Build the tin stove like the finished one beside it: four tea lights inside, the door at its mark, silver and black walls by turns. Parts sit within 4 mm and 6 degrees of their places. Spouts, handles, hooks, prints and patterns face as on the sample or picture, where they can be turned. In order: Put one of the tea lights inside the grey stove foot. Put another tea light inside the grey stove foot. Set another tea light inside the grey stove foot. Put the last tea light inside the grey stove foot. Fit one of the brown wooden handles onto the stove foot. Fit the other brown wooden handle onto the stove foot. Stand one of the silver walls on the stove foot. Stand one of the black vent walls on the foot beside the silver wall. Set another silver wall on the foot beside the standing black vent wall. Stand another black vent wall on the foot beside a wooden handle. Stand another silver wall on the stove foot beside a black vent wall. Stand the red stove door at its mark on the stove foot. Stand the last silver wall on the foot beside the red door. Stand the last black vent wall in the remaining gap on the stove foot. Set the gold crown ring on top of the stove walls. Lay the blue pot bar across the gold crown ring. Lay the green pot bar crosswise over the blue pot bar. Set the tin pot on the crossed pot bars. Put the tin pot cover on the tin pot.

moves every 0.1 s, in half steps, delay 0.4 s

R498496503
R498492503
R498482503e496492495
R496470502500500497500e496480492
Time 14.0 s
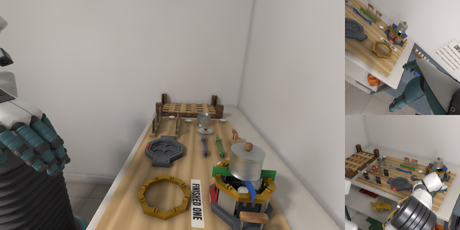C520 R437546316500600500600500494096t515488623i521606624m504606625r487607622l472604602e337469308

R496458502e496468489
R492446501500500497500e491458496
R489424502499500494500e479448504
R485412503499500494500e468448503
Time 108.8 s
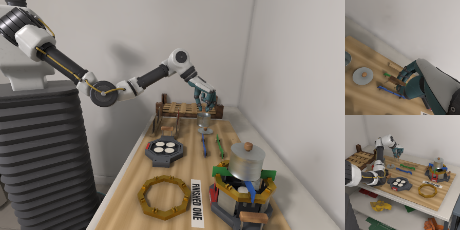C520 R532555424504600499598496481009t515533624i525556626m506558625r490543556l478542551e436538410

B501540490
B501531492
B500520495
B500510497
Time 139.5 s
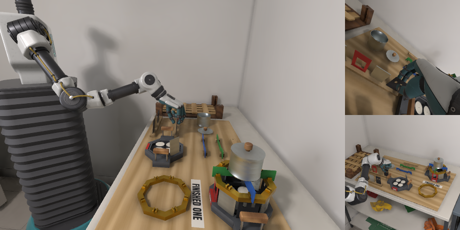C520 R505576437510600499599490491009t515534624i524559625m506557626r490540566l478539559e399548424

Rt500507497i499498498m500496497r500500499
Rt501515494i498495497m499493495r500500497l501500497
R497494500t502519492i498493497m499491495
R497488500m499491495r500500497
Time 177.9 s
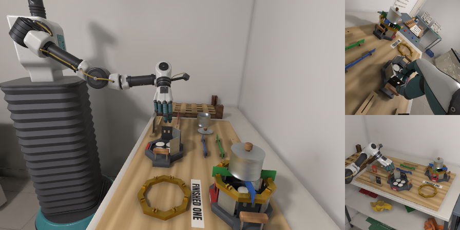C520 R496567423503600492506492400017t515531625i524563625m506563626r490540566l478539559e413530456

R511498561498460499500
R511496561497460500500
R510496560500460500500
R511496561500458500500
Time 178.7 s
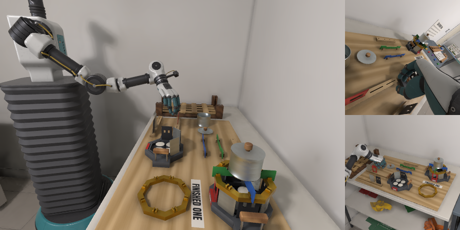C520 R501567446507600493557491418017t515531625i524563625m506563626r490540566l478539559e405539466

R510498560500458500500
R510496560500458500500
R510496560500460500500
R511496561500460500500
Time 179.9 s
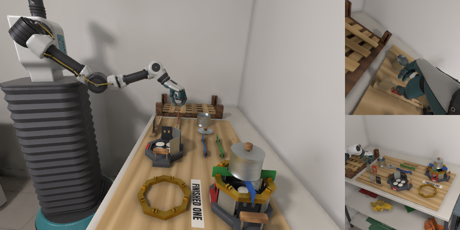C520 R509567480510600498599490488017t515531625i524563625m506563626r490540566l478539559e403538475

hold
hold
hold
R498496503t500506500i500496501m500494500
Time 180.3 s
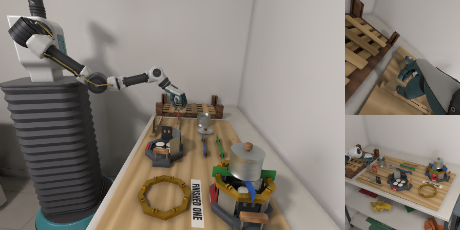C520 R510575483510600499599490492017t515531625i524563625m506563626r490540566l478539559e402539475

R499496504
Rt500506500i500495500m500494500
Rt500506499i500493499m500494499
R498496503t500506500i500493500m500494500
Rt500505500i500494500m500495500
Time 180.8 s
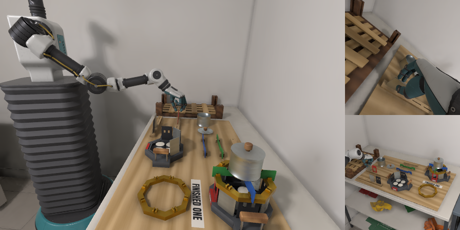C520 R510576483510600499599490491009t515535625i524560626m506559626r490540566l478539559e402539475

Rt500503499i499499499m500498499
Rt501511495i498496497m500496496r500500498l501500498
Rt502518492i498493496m499493495r500500497
Rt502519491i498492496m499491495l501500497
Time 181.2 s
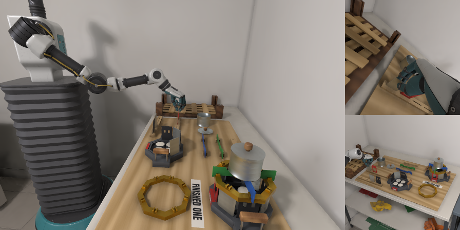C520 R510576483510599499599490491000t515539625i524554626m506554626r490540566l478539559e402539475

Ri498491497r500500497
Rt502517493r500500497l501500497
R497492500r500500497
R497486500r500500497l500500498
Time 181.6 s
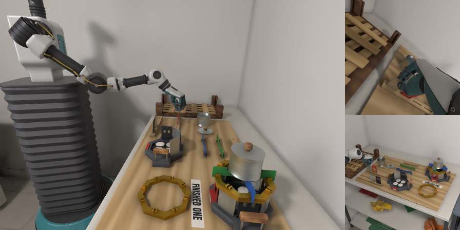C520 R510576483510600499599490491000t515542624i523554625m506553625r490540564l479539557e402539475

R497480500t502518493r500500497l500500498
R498472503
R498452503
R497430500r499501498l500501499
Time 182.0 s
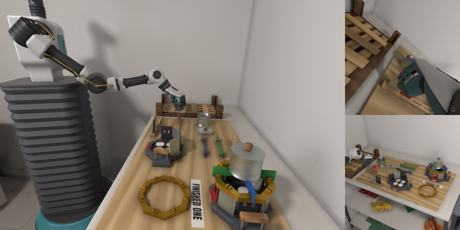C520 R510576483510600499599490491000t515541624i523553625m506553625r490540561l480539554e402539475

R494406491
R490396480499502502500
R483410459499512502500
R475440441499522502500r500502499l500501499
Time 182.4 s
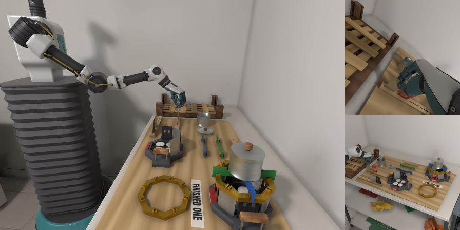C520 R510569483510599499599490491000t515541624i523553625m506553625r491540558l479539553e402538476

R467472417499530502500
R462486401496534502500
R460494391496536502500
R458496390496536502500
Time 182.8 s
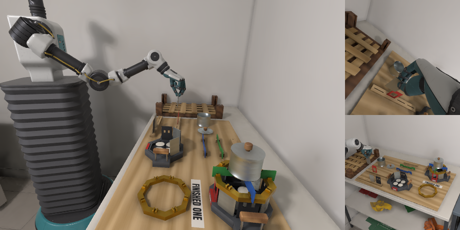C520 R508552478510600499599490487000t515541624i523553625m506553625r490541557l479540552e405535475

R459496389497536500500
R458496390499536502500
R458496390498536503500
R458496390496536502500
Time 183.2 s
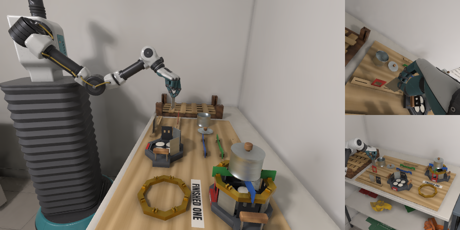C520 R500550455508600495592491462000t515541624i523553625m506553625r490543556l478541551e403541465

R458496390496536502500
R460498391497536500500
R465512408499532502500
R473534429499524502500
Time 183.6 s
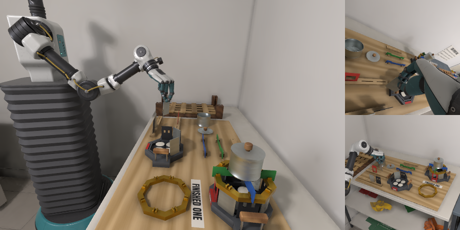C520 R493550436505600492582491444000t515541624i523553625m506553625r490543556l478541551e401544455

R483560459499514502500
R492576484
R496572499
R498556503
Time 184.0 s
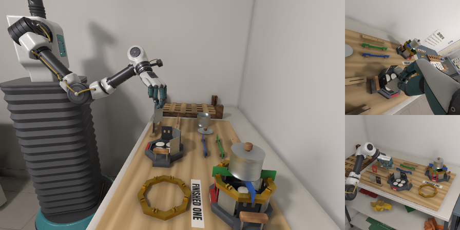C520 R485553415502600490566491426000t515541624i523553625m506553625r490543556l478541551e397546439

R498528503
R497508500
R497496500498500499500
hold
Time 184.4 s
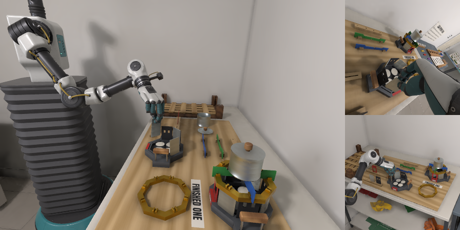C520 R484566413502599490565491424000t515541624i523553625m506553625r490543556l478541551e393549438

hold
hold
hold
R495502504500498497500
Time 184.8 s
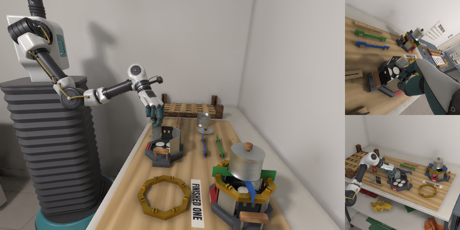C520 R484569412502599490565491424000t515541624i523553625m506553625r490543556l478541551e391550438

R492506507500496493500
R492506507
hold
hold
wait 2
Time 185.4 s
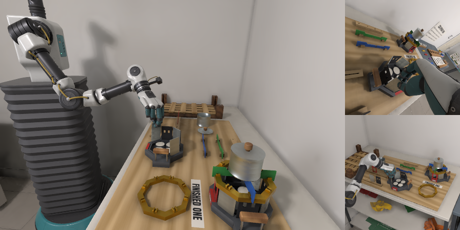C520 R484570413504599489565489425000t515541624i523553625m506553625r490543556l478541551e390551438

R499496502
R500498500
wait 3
R495500504
R492504504
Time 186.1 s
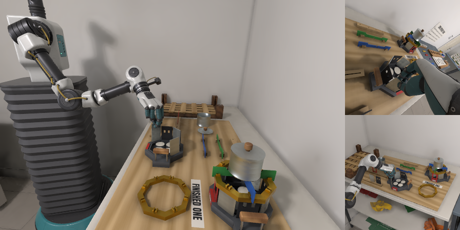C520 R484570413505599490566489425000t515541624i523553625m506553625r490543556l478541551e389552438

hold
hold
hold
R497504500501500498500
R495510496505500496500
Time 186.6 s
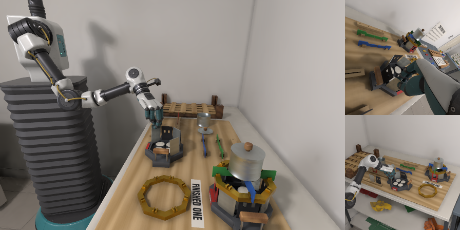C520 R483572413505599490566489425000t515541624i523553625m506553625r490543556l478541551e388552438

R494514495508500496500
R494512495508500496500
hold
R497500500
hold
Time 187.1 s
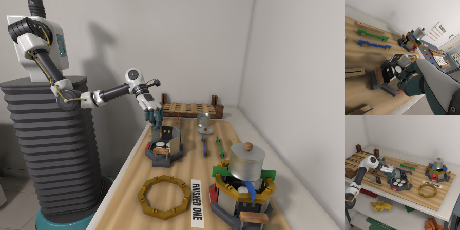C520 R483573413506599491566489425000t515541624i523553625m506553625r490543556l478541551e387553437

hold
Rt501509497i499496498m499496498
Rt501500500i500499500m500499500
Rt500498500i500502500m500502500
Rt500496500i500504500m500504500
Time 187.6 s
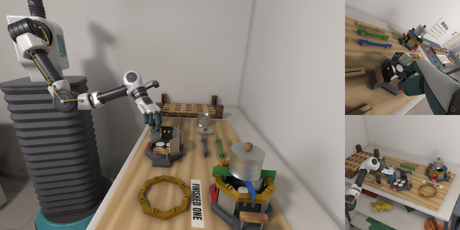C520 R483575412508600495565491425000t515541624i523553625m506553625r490543556l478541551e386553435

Rt500490500i501510500m500511500r500499502l500499502
Rt500490500i500511500m500511500r500497503l500498505
Ri500507500m500507500r500498506l500499504
Rr500499504
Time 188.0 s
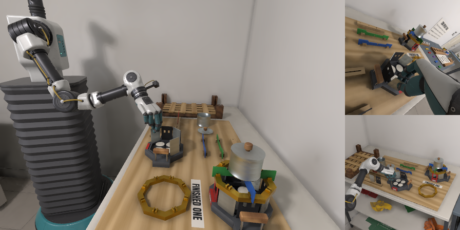C520 R483575412508600495565491425001t515539624i523555625m506554625r490543556l478541551e386553435

Rl501500502
Rr500500502
Rr500500502
Rr500500502l500500502
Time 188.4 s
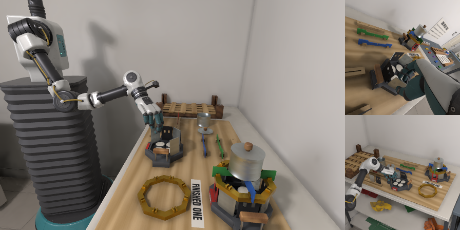C520 R483575412508600494565491425021t515529624i523565625m506565625r490540561l478539555e386553435

Rr500500502
Rr500500502l500500502
R499484502
R499464502r500500501
R502452511500496500500
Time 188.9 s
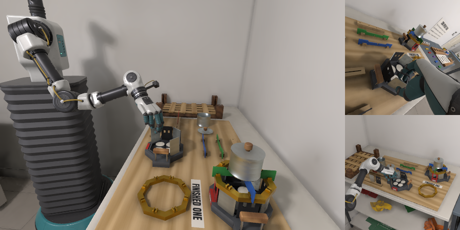C520 R483575412508600495565491425022t515528624i523565625m506565625r490540564l478539558e386553435

R509458527500490500500
R522472554500478500500
R534486581498468499500
R542494600497462500500
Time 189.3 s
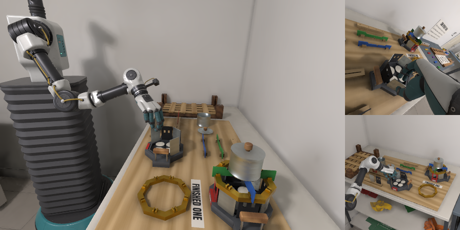C520 R483571412508600494565491425022t515528624i523565625m506565625r490540566l478539559e386553435

R546496605497460500500
R547496606500458500500
R546496605500458500500
R544496607500458500500
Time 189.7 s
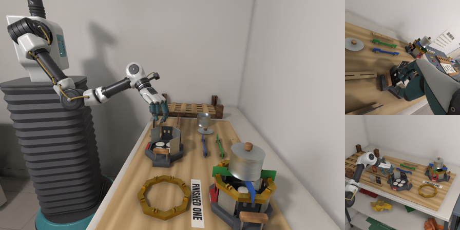C520 R488567424509600495577490436022t515528624i523565625m506565625r490540566l478539559e390552440

R544496607498458499500
R542496603498458499500
R538498592500460500500
R530506570500470500500
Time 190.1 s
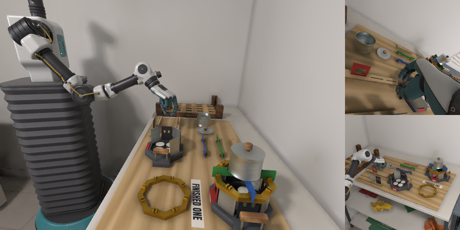C520 R499567447509600497593491463022t515528624i523565625m506565625r490540566l478539559e396548456

R518520546501482498500
R507534523
R502542511
R498536503
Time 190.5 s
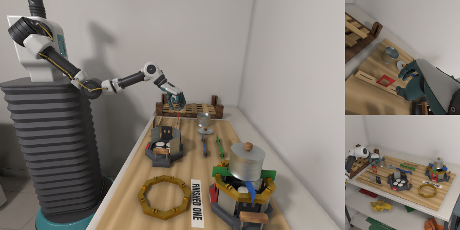C520 R506567463509600499599491486022t515528624i523565625m506565625r490540566l478539559e400544463

R497518500
R497502500
hold
hold
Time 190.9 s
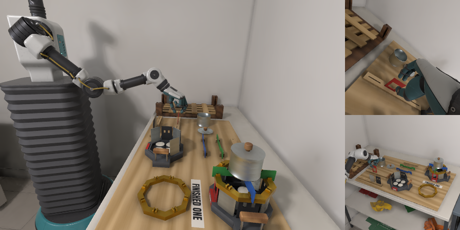C520 R509575468510600499599490491022t515528624i523565625m506565625r490540566l478539559e401542466

hold
R499496502t500504500i500496500m500496500
R500496503
Rt500504500i500495500m500496500
Rt500504500i500495500m500496500
Ri500495500m500496500
